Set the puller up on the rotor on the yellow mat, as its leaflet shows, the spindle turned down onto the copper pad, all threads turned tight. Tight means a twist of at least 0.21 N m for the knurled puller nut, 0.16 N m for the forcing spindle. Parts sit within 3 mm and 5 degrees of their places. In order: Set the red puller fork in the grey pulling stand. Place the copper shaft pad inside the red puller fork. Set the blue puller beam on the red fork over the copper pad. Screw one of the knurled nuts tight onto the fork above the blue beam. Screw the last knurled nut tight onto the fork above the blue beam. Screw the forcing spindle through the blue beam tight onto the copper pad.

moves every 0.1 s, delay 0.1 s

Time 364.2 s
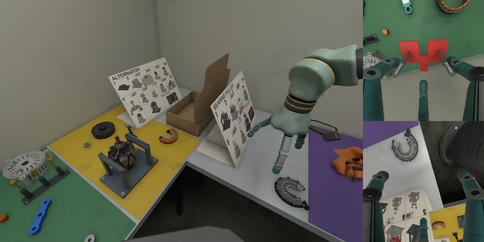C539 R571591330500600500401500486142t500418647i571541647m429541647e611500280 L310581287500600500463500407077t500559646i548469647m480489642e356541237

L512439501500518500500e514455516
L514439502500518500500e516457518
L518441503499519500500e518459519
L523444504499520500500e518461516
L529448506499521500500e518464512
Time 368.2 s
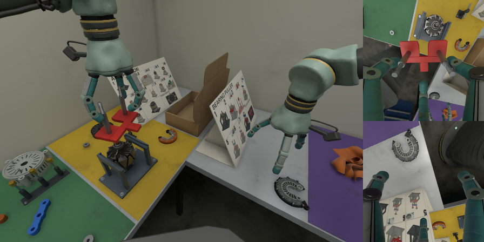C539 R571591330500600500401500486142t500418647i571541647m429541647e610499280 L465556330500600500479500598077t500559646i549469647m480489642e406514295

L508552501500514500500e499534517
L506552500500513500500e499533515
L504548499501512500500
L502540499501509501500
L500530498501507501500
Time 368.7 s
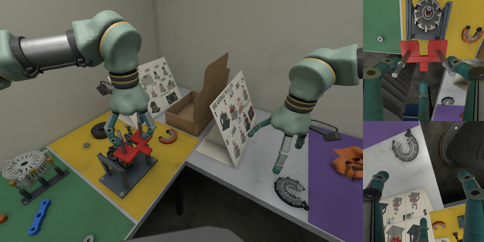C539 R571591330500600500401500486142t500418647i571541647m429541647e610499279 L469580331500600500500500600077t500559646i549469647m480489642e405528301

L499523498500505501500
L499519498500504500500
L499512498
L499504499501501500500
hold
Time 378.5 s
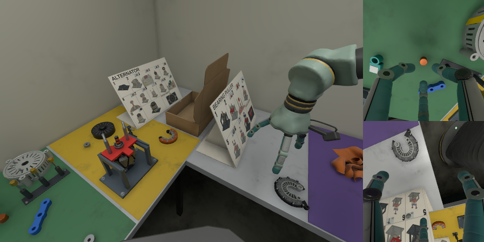C539 R571591330500600500401500486142t500418647i571541647m429541647e610499280 L354621301500600500468500595039t500528647i524486647m476486647e353554231

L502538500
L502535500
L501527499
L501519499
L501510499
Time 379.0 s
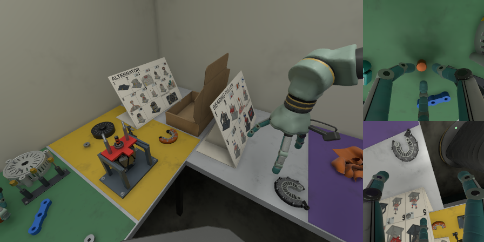C539 R571591330500600500401500486142t500418647i571541647m429541647e610499280 L355636301500600500468500595039t500528647i524486647m476486647e353557234

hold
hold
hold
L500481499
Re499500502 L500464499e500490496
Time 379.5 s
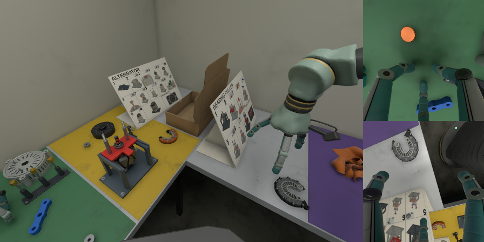C539 R571591330500600500401500486142t500418647i571541647m429541647e610500280 L355638301500600500468500595039t500528647i524486647m476486647e353557234

L501452499
L501455498
L502469499
L501484499
hold
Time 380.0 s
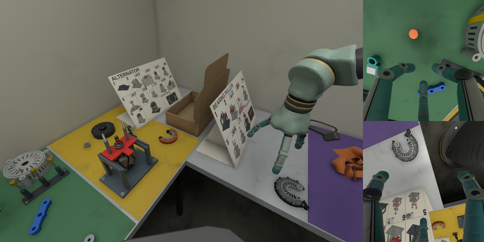C539 R571591330500600500401500486142t500418647i571541647m429541647e610500281 L355622301500600500468500595039t500528647i524486647m476486647e353553231

hold
hold
L487498498500499500500
L472498496500497500500
L459498495500496500500
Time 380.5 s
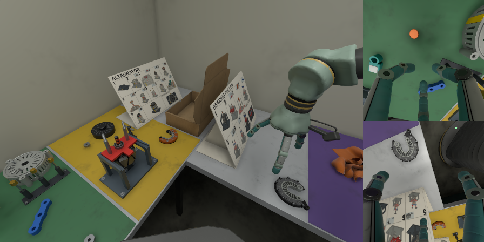C539 R571591330500600500401500486142t500418647i571541647m429541647e610499280 L353621301500600500467500595039t500528647i524486647m476486647e353553231

L457499494500496500500
L462499495500497500500
L470498496
L483498497
L493498498
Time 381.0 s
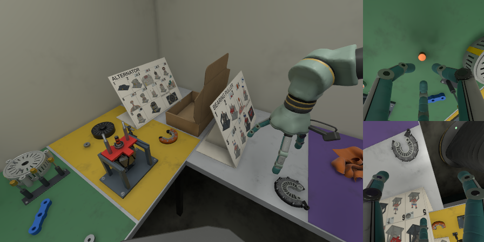C539 R571591330500600500401500486142t500418647i571541647m429541647e610499281 L337621300501600500463500593039t500528647i524486647m476486647e353554232

hold
hold
L501513499
L501528499
L501538499
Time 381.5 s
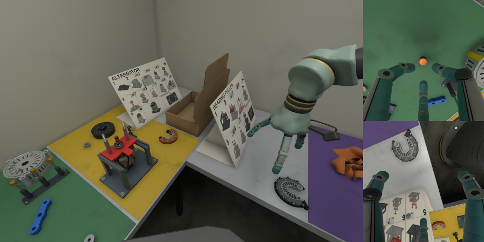C539 R571591330500600500401500486142t500418647i571541647m429541647e610499281 L335625299500600500463500593039t500528647i524486647m476486647e353554232

L501535499
L501527499
L501518499
L501509499
L501503499
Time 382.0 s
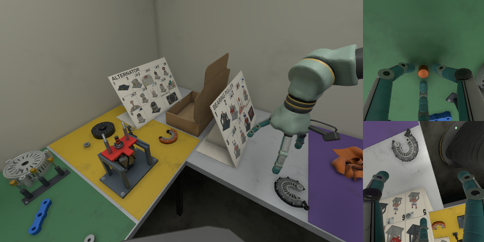C539 R571591330500600500401500486142t500418647i571541647m429541647e610499280 L335637299500600500463500593039t500528647i524486647m476486647e353557234

hold
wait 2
Lt500492500i493505500m507504500
Lt500488500i489506500m510506500
Lt500488500i490506500m511506500
L501498499500499501500t500496499i495503498m505503498
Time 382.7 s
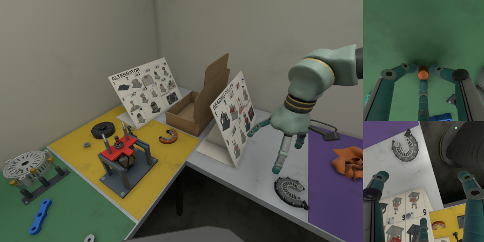C539 R571591330500600500401500486142t500418647i571541647m429541647e610499280 L335638299500600500463500593023t500519647i517490647m483490647e353557234

Lt500493496i490506494m510505494
L501498499500500500500t500489493i484509490m515509490
Lt500488494i484509491
L501497500m514508492
L501491500
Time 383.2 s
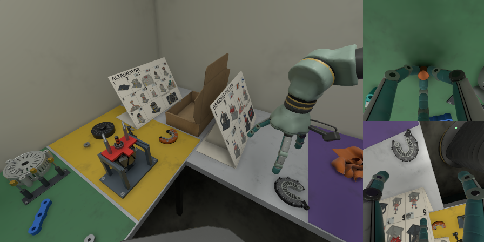C539 R571591330500600500401500486142t500418647i571541647m429541647e610499280 L335638299500600500463500593017t500517646i514491646m486492645e353557234

L501482500
L503467500
L506454501500501500500
L514444505500503501500e501485498
L523440509500504501500e501483503
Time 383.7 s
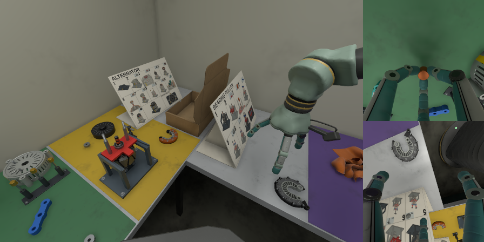C539 R571591330500600500401500486142t500418647i571541647m429541647e610499280 L336627300500600500463500593017t500517646i514491646m486492645e353554232

L534444515500505500500
L543452520500505500500
L551461524500506500500
L555468526500507500500
L558472526499507500500
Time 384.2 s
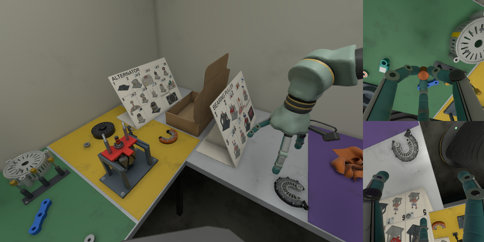C539 R571591330500600500401500486142t500418647i571541647m429541647e610500281 L352606308499600501471499596017t500517646i514491646m486492645e354548238

L558474527500507500500i486510492m514508493
L559475527500507500500e512479539
L559475527500507499500
L559475527500507499500
R501499499 L558474527500507499500
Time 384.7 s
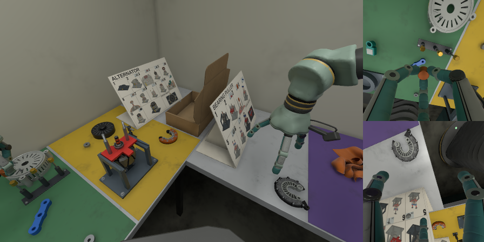C539 R571591330500600500401500486142t500418647i571541647m429541647e610499280 L377595319499600500481500598017t500517646i515492646m486492646e359539253

L558475527500508500500
L558475526500508500500
L558475526500508500500
L558475526500507499500
L558474527500506499500
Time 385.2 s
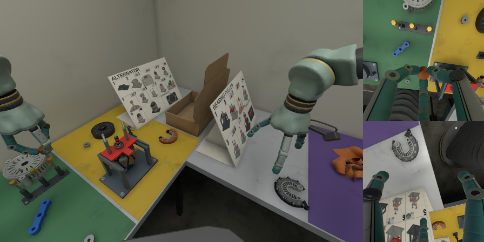C539 R571591330500600500401500486142t500418647i571541647m429541647e610499280 L402585331499600500492500600017t500517646i515492646m486492646e370531271

L558475527500506499500
L558475527501506500500
L558477527501506500500
L558485527501505500500
L556498526500505500500
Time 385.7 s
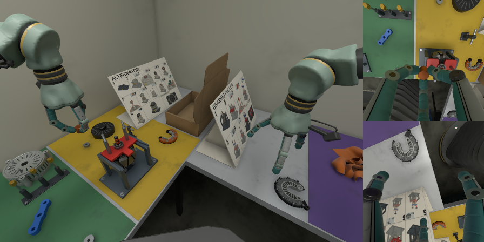C539 R571591330500600500401500486142t500418647i571541647m429541647e610499280 L427575343500600500501500600017t500517646i515492646m486492646e387524287

L544520520500504500500
L529536513
L513541505
L504535501
L499521499
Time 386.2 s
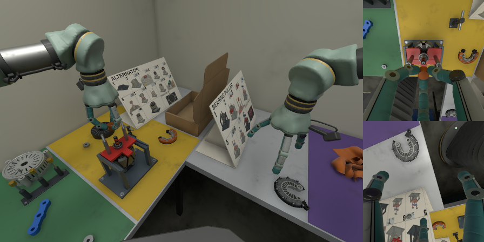C539 R571591330500600500401500486142t500418647i571541647m429541647e610499280 L442586349499600500505500600017t500517646i515492646m486492646e395531296

hold
L499501498
hold
hold
hold
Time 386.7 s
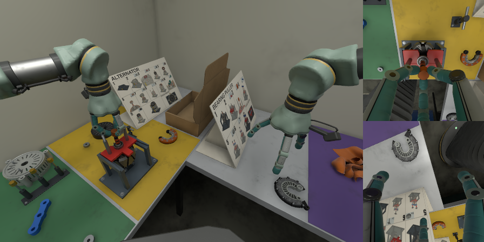C539 R571591330500600500401500486142t500418647i571541647m429541647e610499280 L442590350499600500505500600017t500517646i515492646m486492646e395532297

hold
Lm513509493
L498499498
hold
L498499498
hold
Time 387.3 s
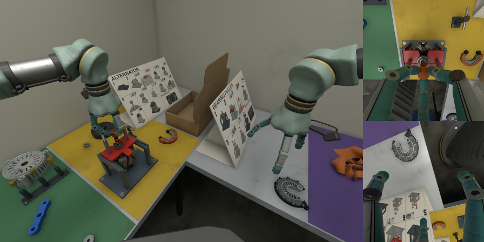C539 R571591330500600500401500486142t500418647i571541647m429541647e610499280 L441590349499600500505500600017t500517646i515492646m486492646e394532297

hold
L500500498
L500501498
L500503497
L500504498
L500505498
L500505498
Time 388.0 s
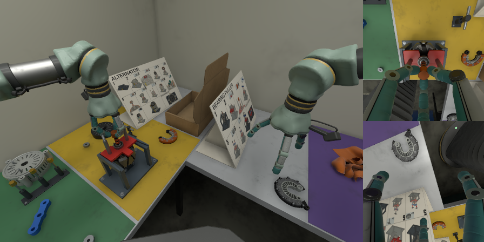C539 R571591330500600500401500486142t500418647i571541647m429541647e610499280 L441591349499600500505500600017t500517646i515492646m486492646e394534297

L500505498500501499500
L499505499
L499504499
L499504499500500500500
L500503498
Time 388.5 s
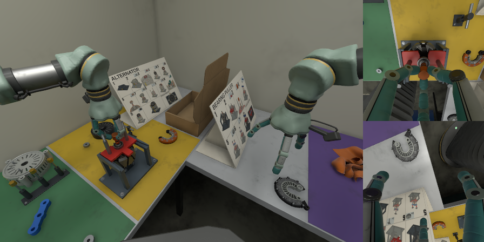C539 R571591330500600500401500486142t500418647i571541647m429541647e610499280 L441594349500600500506500600017t500517646i515492646m486492646e394535297

L500502498
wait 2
Lt500493497i492505496m507505496
Lt500499500i499501500m501500500
Lt500501500i501499500m499499500
L499498499t500502500i502499500m498499500
L499489499t500503500i503498500m497498500
L499477498t500507500i506496500m493496500
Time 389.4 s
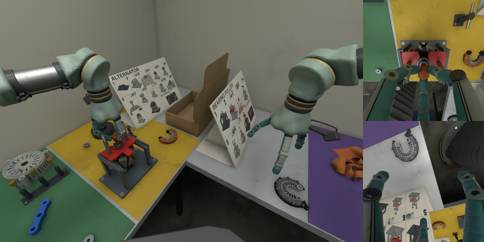C539 R571591330500600500401500486142t500418647i571541647m429541647e610499280 L441595349500600500506500600022t500519646i517491646m484491646e394535297

L497460496500501500500t500515500i513493500m487492500
L491451492500503500500t500512500i511493500
L477456481500508500500
L463471470500513500500
L453491461500519500500t500501500
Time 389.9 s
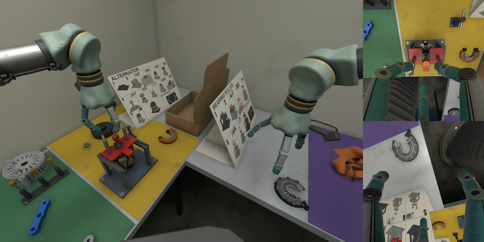C539 R571591330499600500401499486142t500418647i571541647m429541647e610499280 L437579346500600500511500599051t500534646i529483647m471483646e389525290

L449505459500523500500
L449516459500526500500
L451521460500528500500
L452523461500530500500
L453525461500531500500
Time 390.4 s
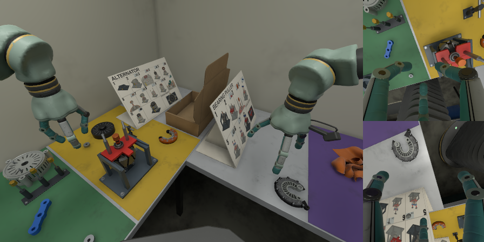C539 R571591330500600500401500486142t500418647i571541647m429541647e610499280 L416583329500600500546500589053t500534646i530483647m470483646e371529272

L453526461500532500500
L454529461499532500500
L455532463500531501500
L458535465499530501500
L461540467500528501500
